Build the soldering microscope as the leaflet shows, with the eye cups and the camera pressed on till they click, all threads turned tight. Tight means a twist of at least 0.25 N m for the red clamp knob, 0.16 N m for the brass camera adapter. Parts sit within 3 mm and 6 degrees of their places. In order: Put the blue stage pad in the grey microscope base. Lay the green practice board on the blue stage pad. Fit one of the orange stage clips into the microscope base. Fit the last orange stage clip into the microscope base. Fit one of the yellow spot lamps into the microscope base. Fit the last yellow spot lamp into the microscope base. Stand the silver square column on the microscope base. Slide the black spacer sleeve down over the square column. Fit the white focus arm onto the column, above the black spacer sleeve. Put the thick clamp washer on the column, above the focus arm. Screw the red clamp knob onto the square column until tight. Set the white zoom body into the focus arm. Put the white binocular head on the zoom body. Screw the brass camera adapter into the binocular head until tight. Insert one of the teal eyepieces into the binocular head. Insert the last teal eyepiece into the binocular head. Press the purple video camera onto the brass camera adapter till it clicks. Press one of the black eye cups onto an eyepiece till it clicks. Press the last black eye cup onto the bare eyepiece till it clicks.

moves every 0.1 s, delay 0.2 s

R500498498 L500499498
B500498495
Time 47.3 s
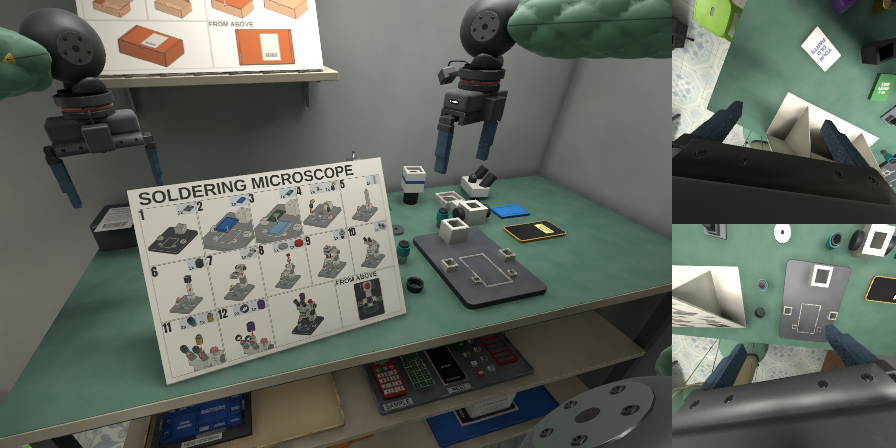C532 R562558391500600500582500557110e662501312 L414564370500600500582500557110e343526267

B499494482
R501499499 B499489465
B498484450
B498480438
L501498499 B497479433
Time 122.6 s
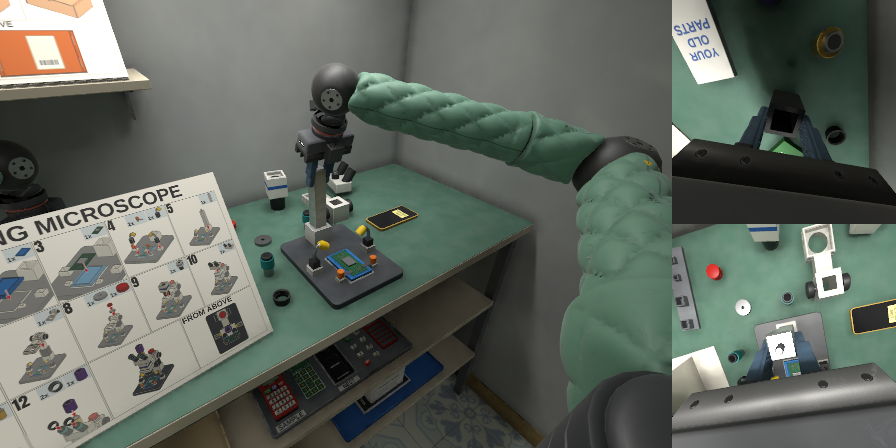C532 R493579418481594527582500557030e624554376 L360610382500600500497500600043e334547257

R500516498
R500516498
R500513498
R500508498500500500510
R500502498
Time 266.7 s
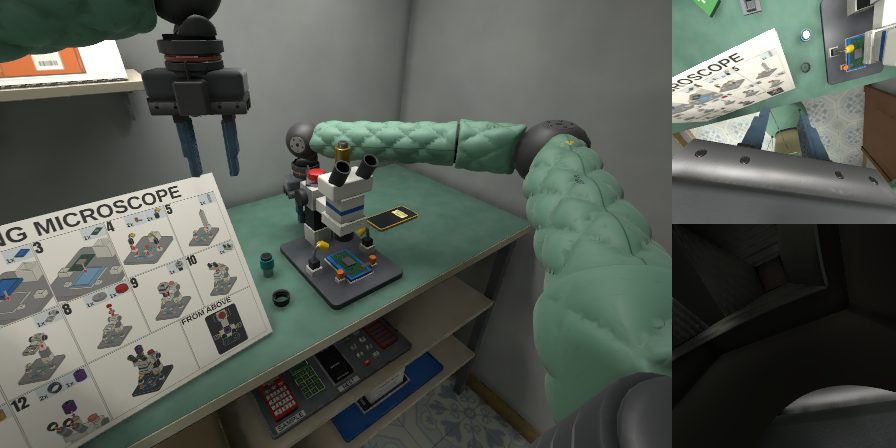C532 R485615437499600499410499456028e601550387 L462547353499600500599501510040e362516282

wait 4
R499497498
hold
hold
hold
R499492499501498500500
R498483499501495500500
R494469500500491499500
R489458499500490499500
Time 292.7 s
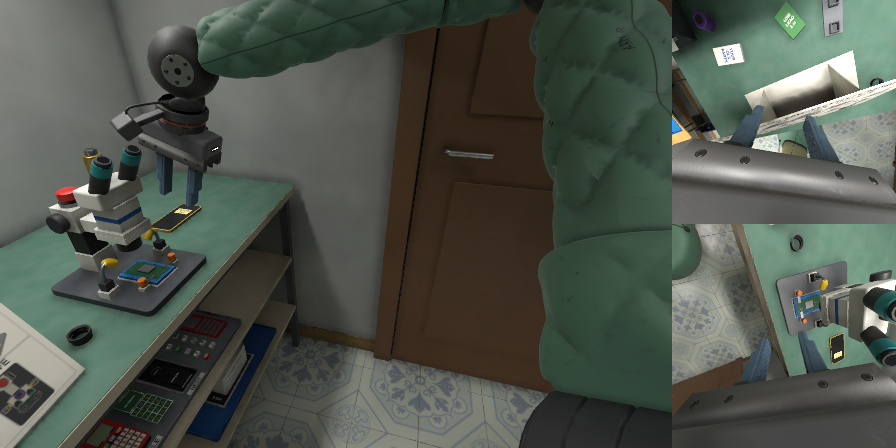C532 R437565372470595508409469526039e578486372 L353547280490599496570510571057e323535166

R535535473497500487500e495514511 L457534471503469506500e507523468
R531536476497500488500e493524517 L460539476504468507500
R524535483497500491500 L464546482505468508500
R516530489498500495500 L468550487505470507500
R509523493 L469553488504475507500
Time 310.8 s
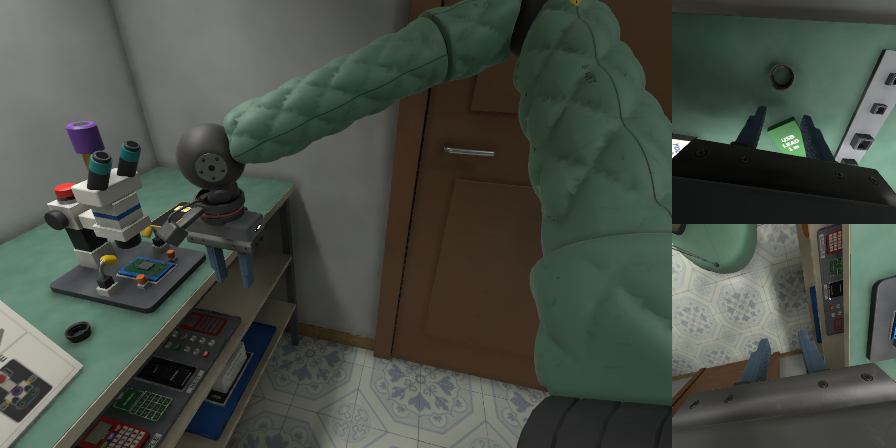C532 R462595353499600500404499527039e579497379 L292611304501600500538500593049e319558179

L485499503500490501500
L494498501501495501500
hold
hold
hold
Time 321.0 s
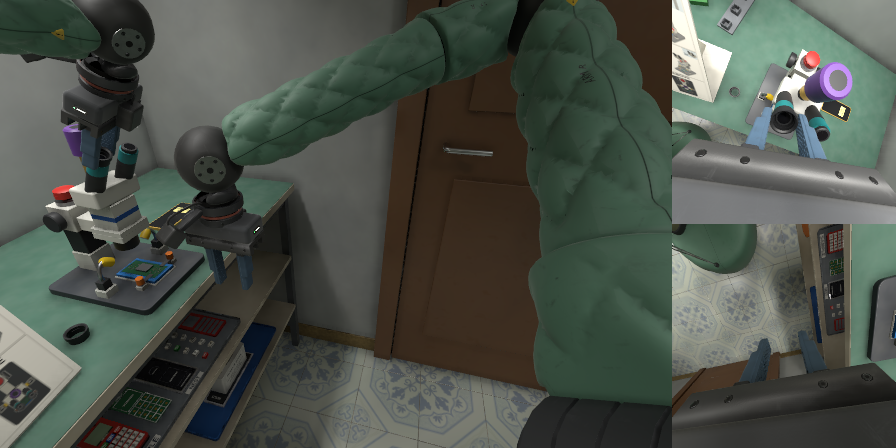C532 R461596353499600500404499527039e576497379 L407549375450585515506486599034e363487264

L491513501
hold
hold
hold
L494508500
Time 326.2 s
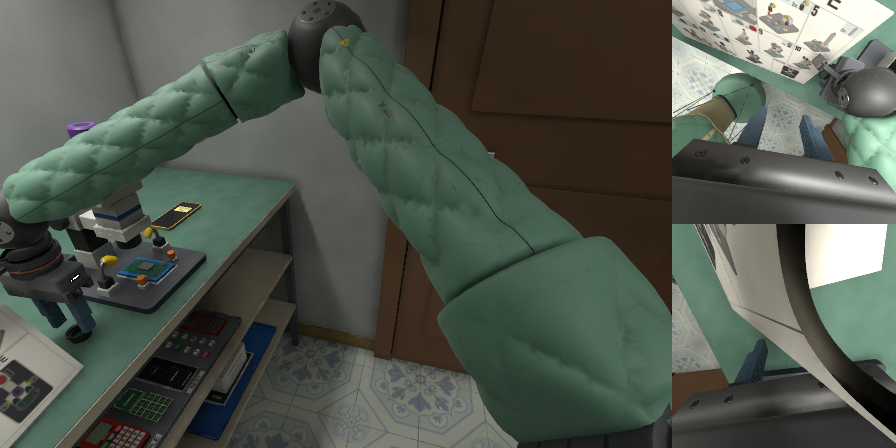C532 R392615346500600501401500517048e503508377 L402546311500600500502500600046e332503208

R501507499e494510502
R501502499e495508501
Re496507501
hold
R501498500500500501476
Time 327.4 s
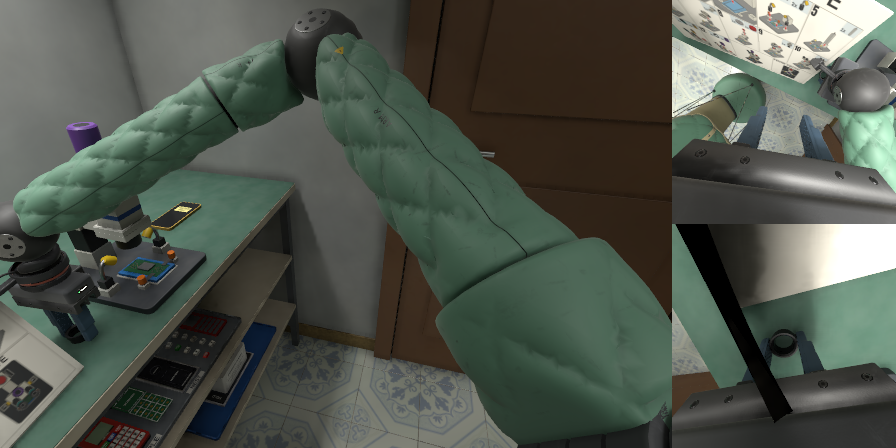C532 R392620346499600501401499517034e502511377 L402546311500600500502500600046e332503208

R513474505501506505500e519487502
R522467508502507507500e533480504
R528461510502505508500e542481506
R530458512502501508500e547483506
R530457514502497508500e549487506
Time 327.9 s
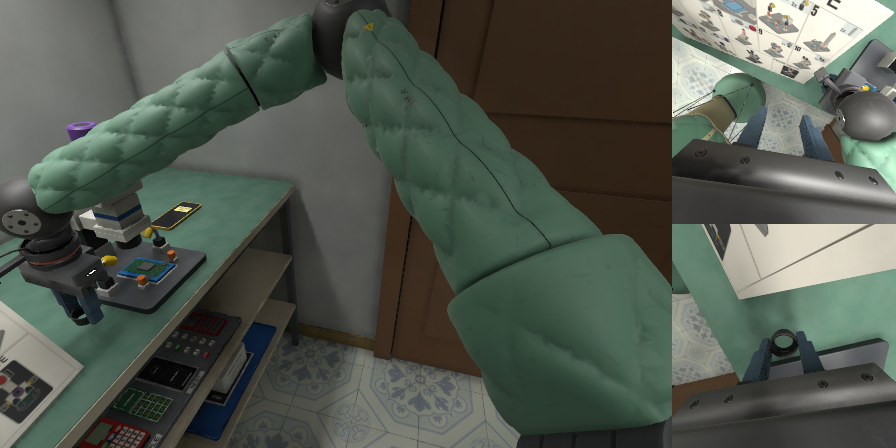C532 R398609348491600503404491525034e512504378 L403546311500600500502500600046e332503208

R529456516503495508500e551490505
R529457517503494507500e549494504
R528458518503494506500e548496503
R527455520504495506500e547498502
R524456522503497507500e544500501
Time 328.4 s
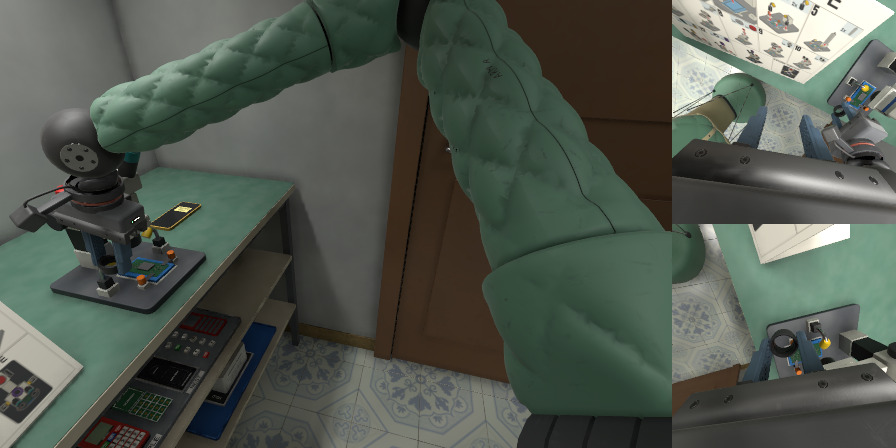C532 R412587356477597506405476518034e539494379 L402546311500600500502500600046e331503207

R521456526502499507500e541502500
R516456528501502507500e534503500
R511457531501504507500e527504500
R506457534500505507500e521504500
R499461535500505507500e510504501
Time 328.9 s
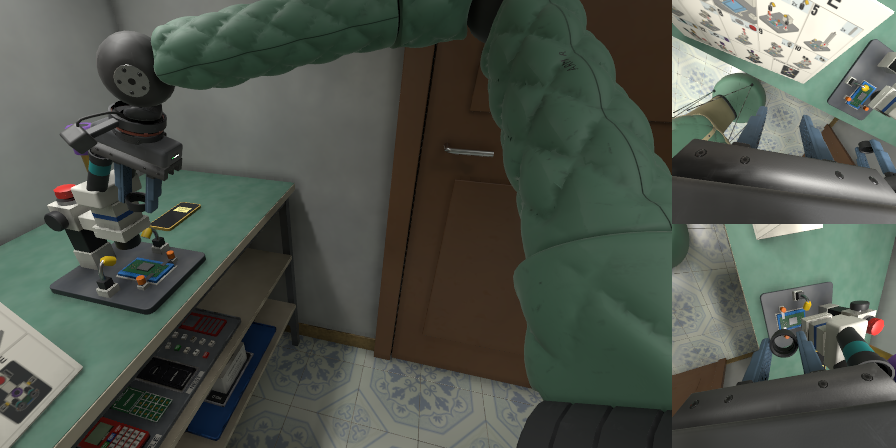C532 R422564370465593510408464515034e564493378 L402546311500600500502500600046e331504207

R491463534500505508500e501504502
R484471529500504508500e492504503
R480482523501503507500e486505505
R482492514501502506500e486505505
R488499507501502505500
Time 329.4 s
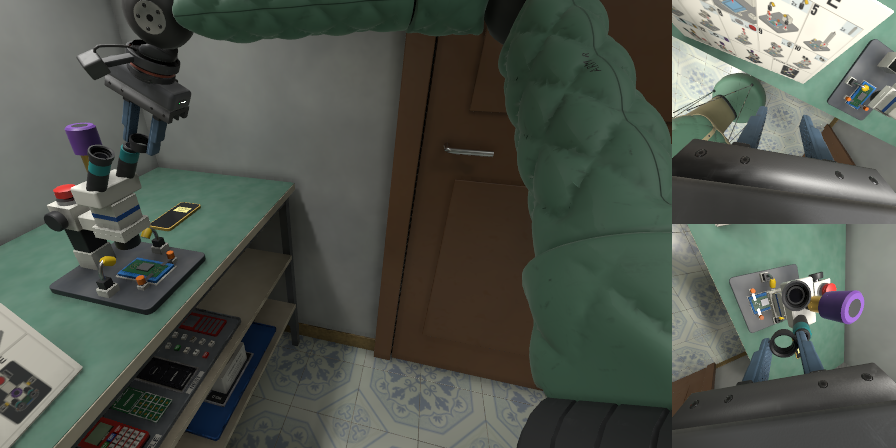C532 R419546387454588513415452522034e571493378 L402546311500600500502500600046e331503207

R495502502
hold
hold
hold
hold
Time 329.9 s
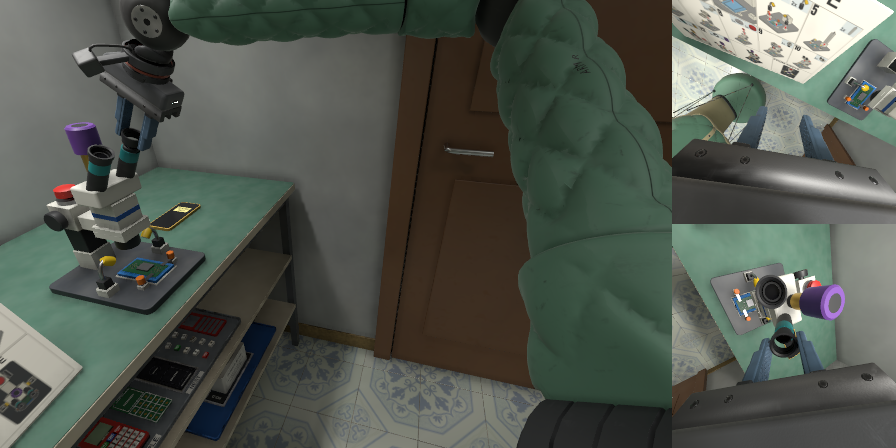C532 R414546390449585515418447524034e569494379 L402546310500600500502500600046e331503207

R499500500
R498501500
R498502500 L501498499
R499503499
R499503499
R499502500
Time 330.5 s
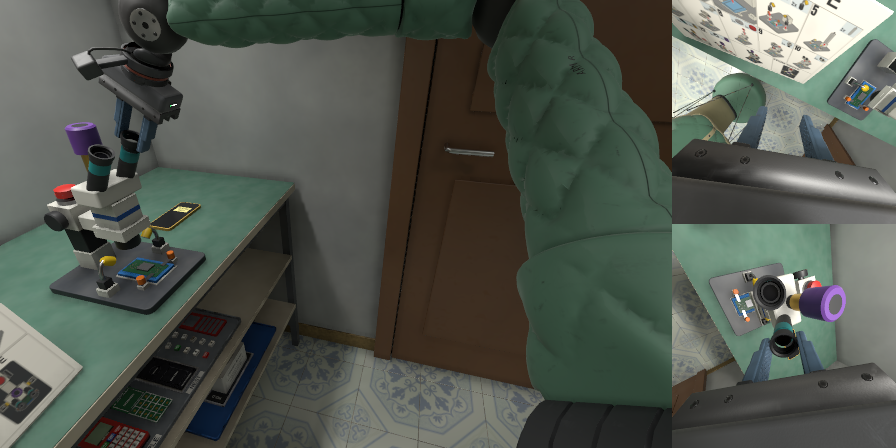C532 R413547391450585515418447524034e568494379 L402546310500600500502500600046e331503207

R498502500
R498503500
R499503500
R498504500
hold
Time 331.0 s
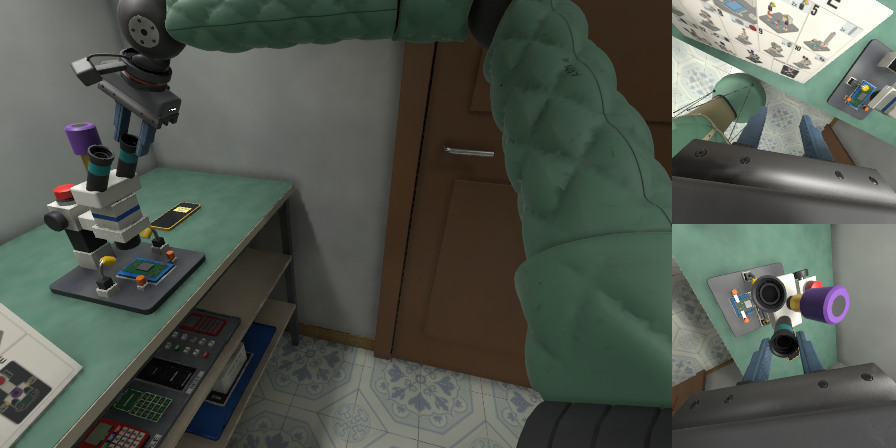C532 R412549391449585515418447524034e566495380 L402546310500600500502500600046e331503207

hold
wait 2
R498505500
R497506500
R497507500
R496508499
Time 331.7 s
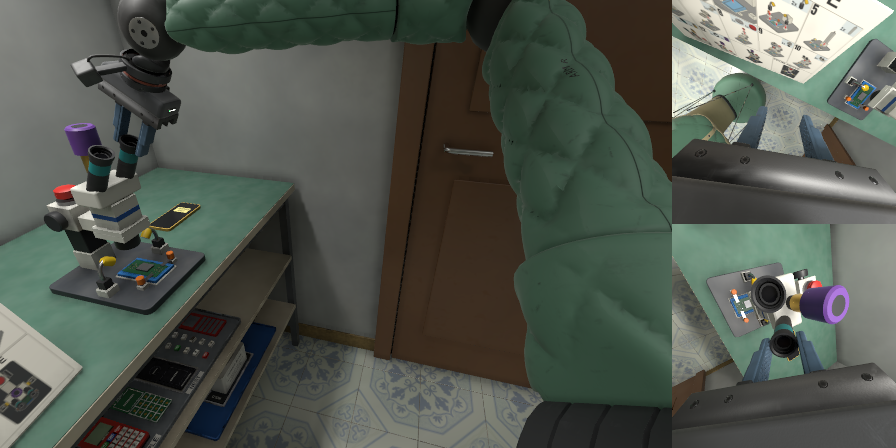C532 R411549391449585515418447524034e566495380 L402546311500600500502500600046e331503208

R496509500
R495510500
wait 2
R495511500
R494512500
hold
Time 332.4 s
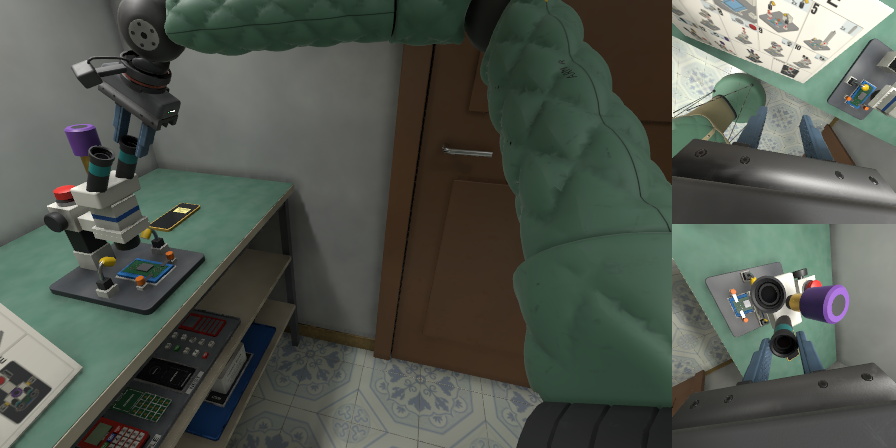C532 R411549392449585515419447524034e565496381 L401546311500600500502500600046e330504208

R494512499
hold
R494512499
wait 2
R496509499
R498506498e495501501
R500503498
R501500497500499500511
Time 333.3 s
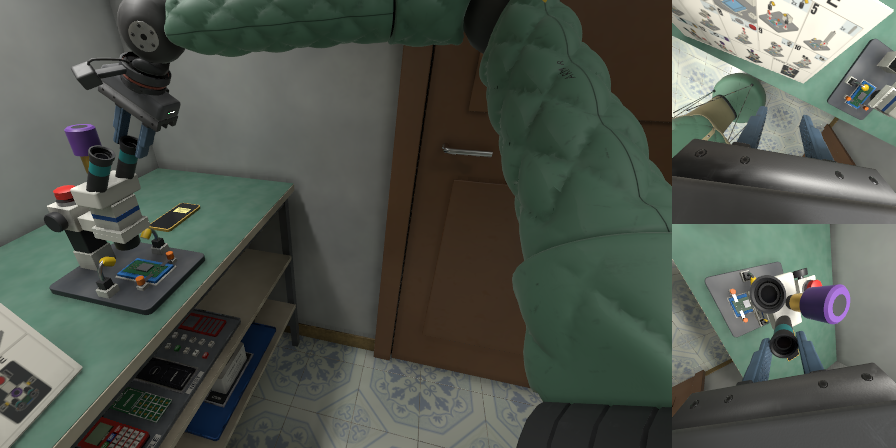C532 R411550392449585515419447524034e564496381 L401546311500600500502500600046e330504208

hold
R501499498500500500500
R502497498
R503496498
R506491497
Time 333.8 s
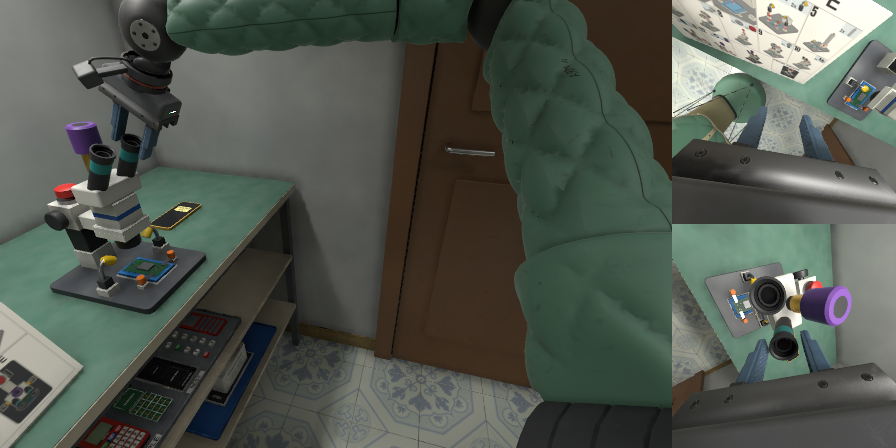C532 R412550391449585515419447523045e566495380 L402545311500600500502500600046e331503207

R510486496
R518482491500500498500e509496497
R526482484499500496500e513493494
R535487474497500491500e514492493
R542494467496500487500e512492493
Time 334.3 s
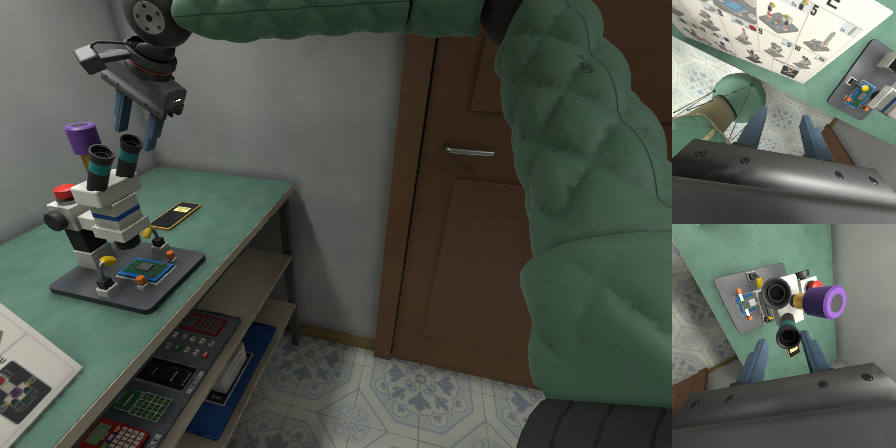C532 R417544388450586515418448523045e570494378 L402546310500600500502500600046e331503207

R545497465495500484500e510491493
R545499464495500483500e508491492
R545499464495500483500e507491492
R546499463495500483540e507491492
R545498464495500483540e506492493
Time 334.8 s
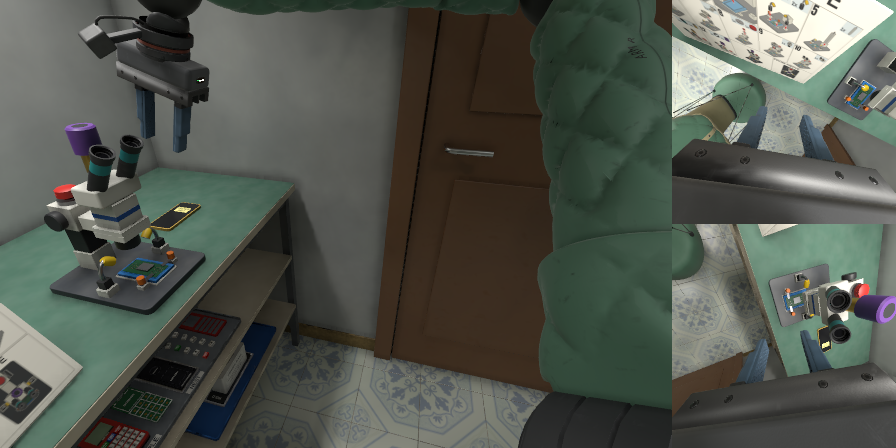C532 R439542371473596508408472527045e580488373 L402545311500600500502500600046e331503207

R544499465495500484540e505493494
R536502471496500488540e505497496
R528506478497500492539e505500499
R517509486
R507509494
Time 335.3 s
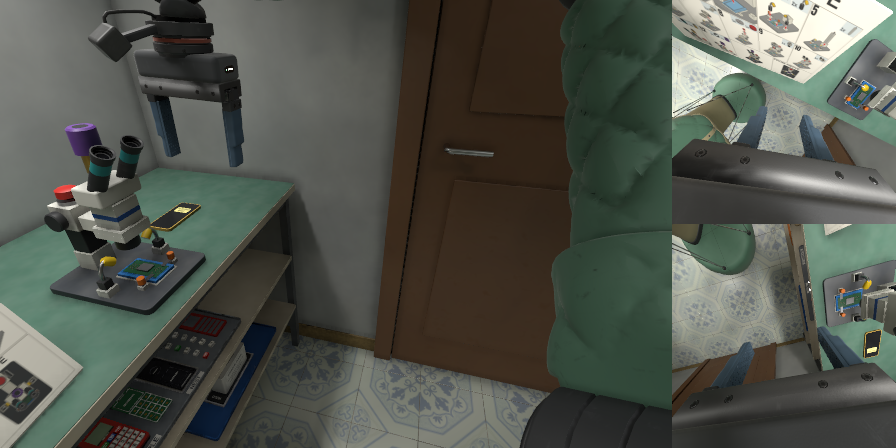C532 R458542356496600501404496528089e586483368 L402546311500600500502500600046e331503208

hold
hold
R501499498
R501499498
hold
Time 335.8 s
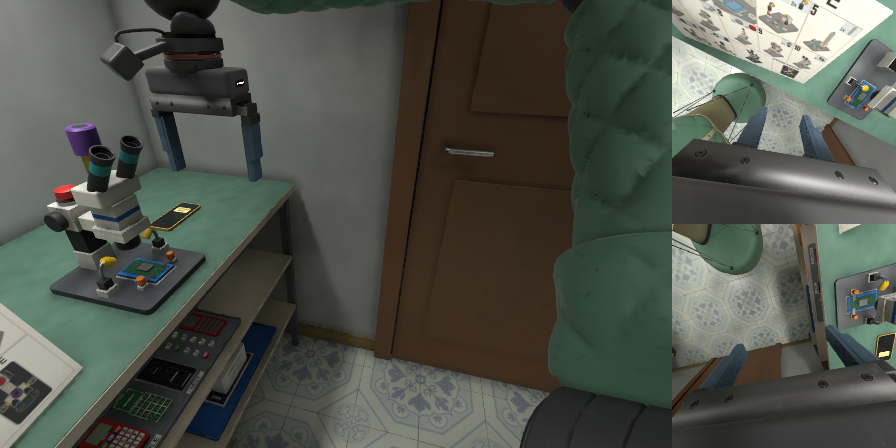C532 R463546353500600500404500528110e588485368 L402546311500600500502500600046e331504207

hold
R500499499
R499499499
hold
hold
hold
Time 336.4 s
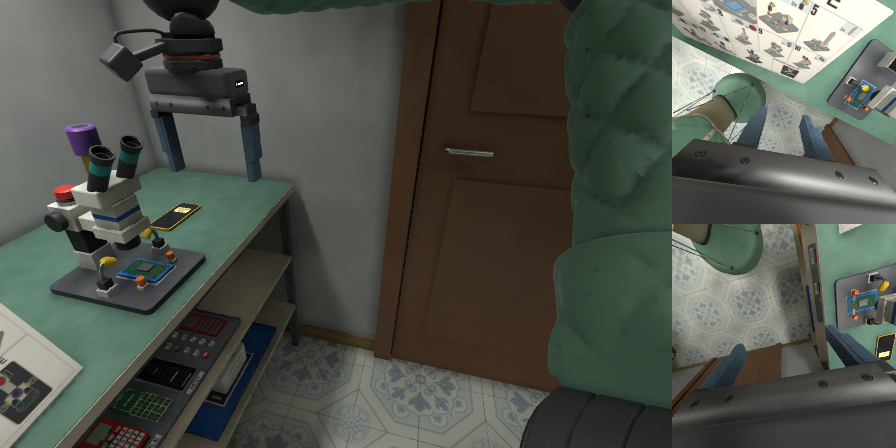C532 R463546353500600500404500528110e588485368 L402546311500600500502500600046e331504208

hold
hold
hold
hold
hold
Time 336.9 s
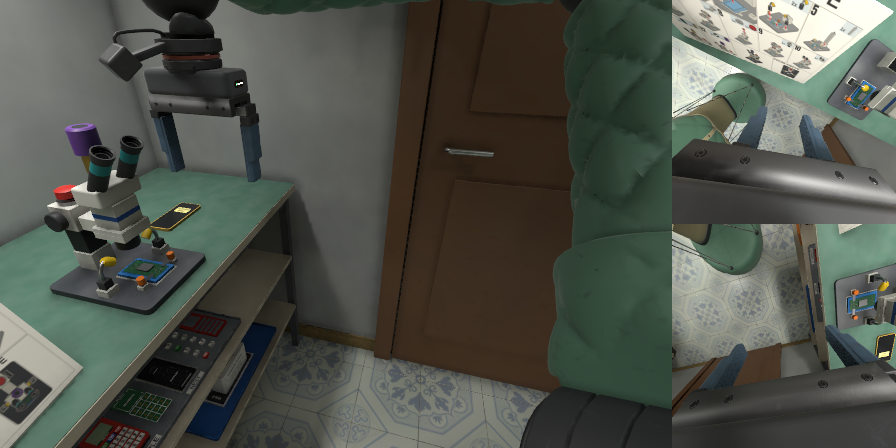C532 R463546352500600500404500528110e588485368 L402546311500600500502500600046e331504208

hold
hold
hold
hold
hold
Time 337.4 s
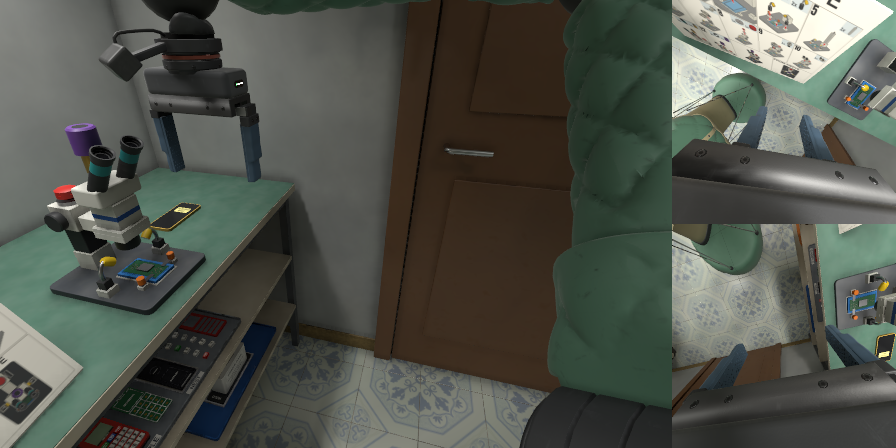C532 R463546352500600500404500528110e588485368 L402546311500600500502500600046e331504208

done
